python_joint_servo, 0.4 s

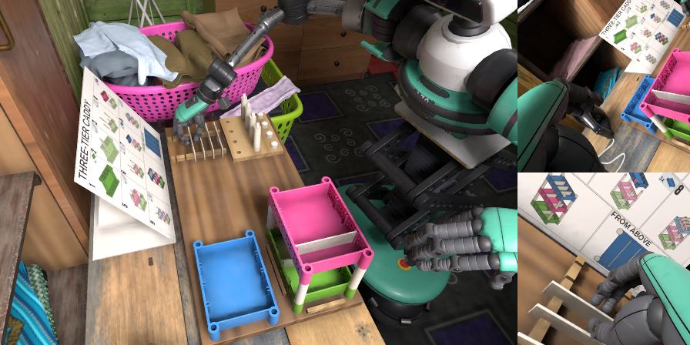R joints 100 65 -97 93 53 -47 56, 650 -347 60, 0 0 -100, 98 -17 0, 12, tips 15 33 124, 24 60 126, 7 60 125, -10 40 66, -21 39 60. L joints 46 70 14 103 104 -87 -26, 519 364 360, 17 -18 -97, -67 70 -25, 96, tips 15 12 123, 21 -106 124, 4 -106 125, -12 -107 122, -28 -104 102. Torso joints 90. Base. Camera 863 449 752, -34 -61 -72, -89 45 4
right.servo_j([1.746, 1.133, -1.701, 1.629, 0.927, -0.827, 0.974])
right.gripper.move(0.012)
right.move_thumb(0.015, 0.033, 0.124)
right.move_index(0.024, 0.060, 0.126)
right.move_middle(0.007, 0.060, 0.125)
right.move_ring(-0.010, 0.040, 0.066)
right.move_little(-0.021, 0.039, 0.060)
left.servo_j([0.798, 1.217, 0.236, 1.794, 1.822, -1.512, -0.453])
left.gripper.move(0.096)
left.move_thumb(0.015, 0.012, 0.123)
left.move_index(0.021, -0.106, 0.124)
left.move_middle(0.004, -0.106, 0.125)
left.move_ring(-0.012, -0.107, 0.122)
left.move_little(-0.028, -0.104, 0.102)
torso.move(0.090)
base.move(0.000, 0.000, 0.000)

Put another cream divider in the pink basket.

right.servo_j([1.735, 1.128, -1.703, 1.621, 0.916, -0.817, 0.982])
right.move_little(-0.022, 0.039, 0.059)
